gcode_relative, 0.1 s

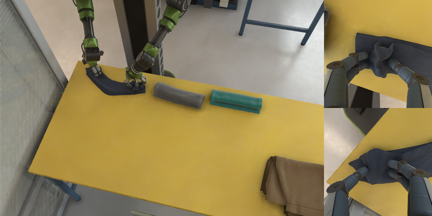R 242 -190 821, 0 0 -100, 63 78 0, 43, tips 0 -31 146, 12 29 146, -12 30 147. L 287 81 819, 0 0 -100, 39 -92 0, 43, tips 0 31 146, 12 -29 146, -12 -29 146. Base. Camera 1177 500 2328, -45 -14 -88, -23 97 -3

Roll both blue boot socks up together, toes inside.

T1 G91 G1 X-0.2 Y-1.3 Z-0.2 A0.0 B0.0 C0.0 S42.3
T2 G91 G1 X-0.6 Y1.3 Z0.6 A0.0 B0.0 C0.0 S42.1
